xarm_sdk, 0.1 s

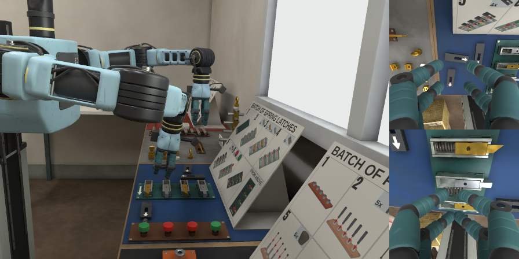R 376 1 72, -17 14 -98, 1 -99 -14, 12, tips 19 -15 130, 19 14 130, -19 6 130, -19 -6 130. L 507 197 190, 0 0 -100, 0 -100 0, 30, tips 18 23 131, 19 -23 131, -19 -23 131, -19 23 131. Base. Camera 371 -888 419, 11 97 -24, 99 -10 4
right.set_servo_cartesian([376.4, 1.4, 72.5, -171.9, 9.6, 1.7])
right.set_gripper_position(94)
right.move_thumb(18.6, -14.8, 130.5)
right.move_index(18.6, 13.8, 129.9)
right.move_middle(-18.6, 6.4, 130.4)
right.move_ring(-18.6, -6.0, 130.3)
left.set_servo_cartesian([507.4, 196.5, 189.8, 179.8, -0.1, 0.1])
left.set_gripper_position(228)
left.move_thumb(18.5, 23.2, 131.1)
left.move_index(18.6, -22.9, 131.4)
left.move_middle(-18.6, -23.2, 131.4)
left.move_ring(-18.6, 23.2, 131.4)
base.move(0.0, 0.0, 0.0)

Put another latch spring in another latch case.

right.set_servo_cartesian([375.1, 21.8, 57.9, -170.7, 7.0, 1.1])
right.set_gripper_position(0)
right.move_thumb(18.6, -13.2, 129.0)
right.move_index(18.6, 10.0, 128.3)
right.move_middle(-18.6, 1.4, 128.1)
right.move_ring(-18.6, -1.0, 128.0)
left.set_servo_cartesian([507.4, 196.3, 189.8, 179.8, -0.1, 0.1])
left.set_gripper_position(231)
left.move_index(18.6, -23.5, 131.0)
left.move_middle(-18.6, -23.5, 131.4)
left.move_ring(-18.6, 23.2, 131.5)
base.move(-0.1, 0.0, 0.0)
